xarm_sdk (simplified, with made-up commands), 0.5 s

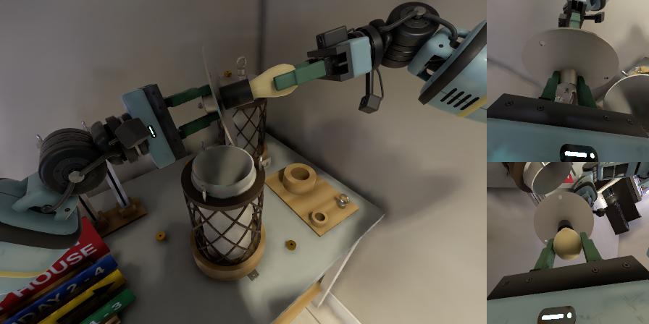R 529 -152 1206, 1 97 -26, -94 10 33, 46. L 538 -43 1175, 40 -91 10, -28 -22 -93, 33. Base. Head -12 41. Camera 180 -18 1356, 74 -16 -66, -21 -98 0
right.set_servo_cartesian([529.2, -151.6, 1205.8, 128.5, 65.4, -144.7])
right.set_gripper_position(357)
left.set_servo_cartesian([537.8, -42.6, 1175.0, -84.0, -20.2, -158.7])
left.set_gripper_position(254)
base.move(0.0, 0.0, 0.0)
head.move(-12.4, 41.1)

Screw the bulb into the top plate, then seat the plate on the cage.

right.set_servo_cartesian([529.3, -151.7, 1205.8, 128.5, 65.4, -144.2])
right.set_gripper_position(527)
left.set_servo_cartesian([537.9, -42.1, 1175.8, -83.8, -20.1, -158.6])
left.set_gripper_position(1)
base.move(0.0, -0.1, 0.0)
